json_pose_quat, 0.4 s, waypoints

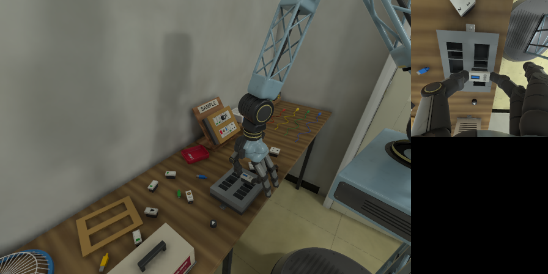R 437 221 905, 0 -1 -100, -98 -19 0, 41, tips 0 -34 176, 30 100 174, 0 31 178, -30 99 173. Camera 87 687 1431, 67 -52 -53, -62 -79 -2
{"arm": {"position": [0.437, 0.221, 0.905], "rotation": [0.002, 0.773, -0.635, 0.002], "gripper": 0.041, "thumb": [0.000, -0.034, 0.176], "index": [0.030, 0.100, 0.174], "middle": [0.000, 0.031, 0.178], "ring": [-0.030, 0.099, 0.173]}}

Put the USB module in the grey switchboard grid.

{"arm": {"position": [0.433, 0.233, 0.895], "rotation": [0.001, 0.771, -0.637, 0.001], "gripper": 0.027, "thumb": [0.000, -0.029, 0.175], "middle": [0.000, 0.023, 0.176], "ring": [-0.030, 0.100, 0.173]}}
